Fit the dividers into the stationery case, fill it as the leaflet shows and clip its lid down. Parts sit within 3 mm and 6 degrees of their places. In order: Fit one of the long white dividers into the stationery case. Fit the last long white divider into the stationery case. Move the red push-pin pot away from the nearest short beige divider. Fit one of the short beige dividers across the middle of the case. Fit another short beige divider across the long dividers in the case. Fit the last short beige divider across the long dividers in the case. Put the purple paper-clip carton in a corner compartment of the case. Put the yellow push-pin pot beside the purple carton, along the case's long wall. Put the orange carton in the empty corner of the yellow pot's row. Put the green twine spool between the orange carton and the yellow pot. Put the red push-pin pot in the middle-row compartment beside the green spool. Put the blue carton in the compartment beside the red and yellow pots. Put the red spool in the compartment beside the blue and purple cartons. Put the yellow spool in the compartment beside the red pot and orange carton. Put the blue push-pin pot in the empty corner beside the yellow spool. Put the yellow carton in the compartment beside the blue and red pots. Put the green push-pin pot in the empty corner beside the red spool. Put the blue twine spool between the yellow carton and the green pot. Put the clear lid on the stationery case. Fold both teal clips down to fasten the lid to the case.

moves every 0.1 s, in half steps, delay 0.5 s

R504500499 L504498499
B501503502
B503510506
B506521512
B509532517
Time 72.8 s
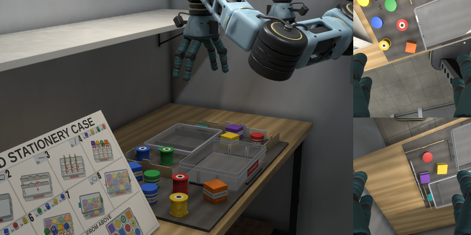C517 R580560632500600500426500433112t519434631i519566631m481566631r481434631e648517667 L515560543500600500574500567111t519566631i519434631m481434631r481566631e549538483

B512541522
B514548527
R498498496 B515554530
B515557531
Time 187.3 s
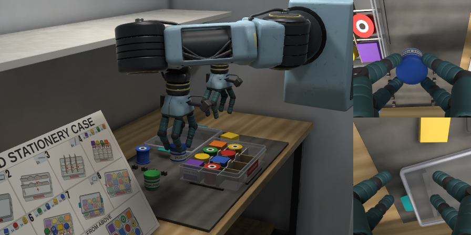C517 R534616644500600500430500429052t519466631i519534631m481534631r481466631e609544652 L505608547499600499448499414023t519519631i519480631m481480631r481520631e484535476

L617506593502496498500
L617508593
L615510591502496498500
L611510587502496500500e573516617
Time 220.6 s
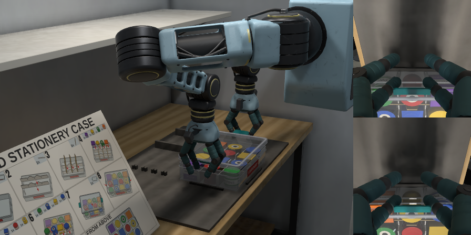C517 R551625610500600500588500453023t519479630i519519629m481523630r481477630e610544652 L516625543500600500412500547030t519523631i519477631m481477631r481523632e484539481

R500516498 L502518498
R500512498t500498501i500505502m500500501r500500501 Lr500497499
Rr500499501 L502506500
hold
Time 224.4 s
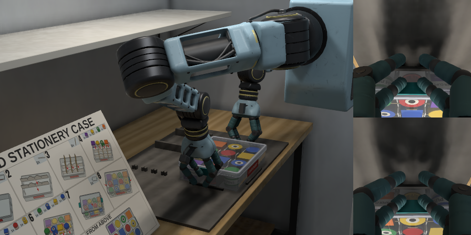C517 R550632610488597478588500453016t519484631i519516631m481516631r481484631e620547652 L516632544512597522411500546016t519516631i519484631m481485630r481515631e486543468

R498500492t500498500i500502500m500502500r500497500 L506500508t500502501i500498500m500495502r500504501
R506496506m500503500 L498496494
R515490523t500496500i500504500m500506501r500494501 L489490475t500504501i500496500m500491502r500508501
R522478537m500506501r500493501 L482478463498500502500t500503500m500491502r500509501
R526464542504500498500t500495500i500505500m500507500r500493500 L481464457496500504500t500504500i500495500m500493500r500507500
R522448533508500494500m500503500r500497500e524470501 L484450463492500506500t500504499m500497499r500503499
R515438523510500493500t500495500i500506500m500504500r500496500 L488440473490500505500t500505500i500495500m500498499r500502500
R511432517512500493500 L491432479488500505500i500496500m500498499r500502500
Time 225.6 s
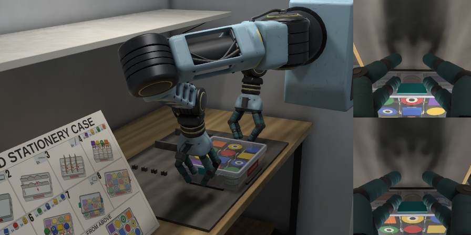C517 R554626616489597479589500453028t519477631i519522631m481523631r481477631e627543652 L513626538511597521411500547028t519522631i519478631m481476632r481524631e489539459

R507438510512500495500e502478502 L495440486490500505500
R506456506 L497456490492500504500
L498476494
hold
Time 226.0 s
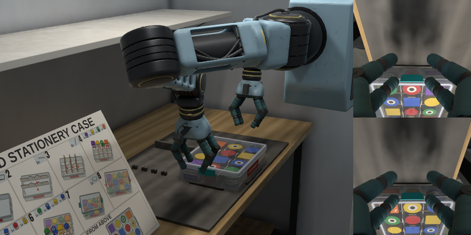C517 R555615619493599486588500453039t519472631i519528632m481528631r481472631e629539652 L511615535507599514411500546039t519528631i519472631m481472632r481527631e490534457

hold
hold
hold
hold
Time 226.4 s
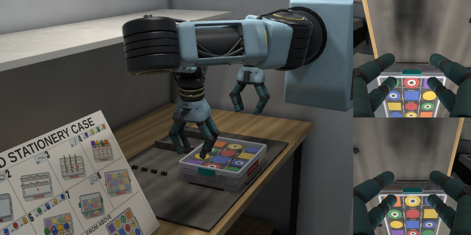C517 R556606621495600492588500453045t519469631i519530631m481530631r481470631e629536652 L510606533504600508411500546044t519530631i519470631m481470631r481530631e490531457

hold
hold
hold
hold
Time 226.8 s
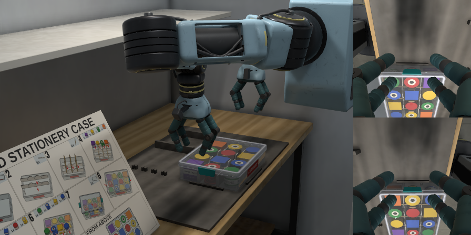C517 R556605621496600492588500453045t519469631i519530631m481530631r481470631e629536652 L510605533504600507411500546044t519530631i519470631m481470631r481530631e490531457

hold
hold
hold
hold
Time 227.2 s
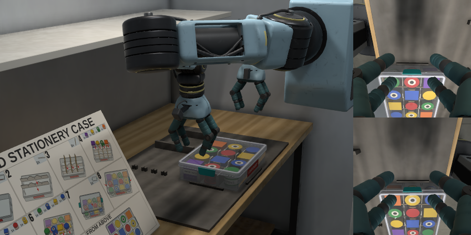C517 R556605621496600492588500453045t519469631i519530631m481530631r481470631e629536652 L510605533504600507411500546044t519530631i519470631m481470631r481530631e490531457

hold
hold
hold
hold
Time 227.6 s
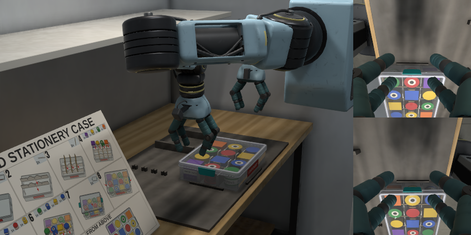C517 R556605621496600492588500453045t519469631i519530631m481530631r481470631e629536652 L510605533504600507411500546044t519530631i519470631m481470631r481530631e490531457

done
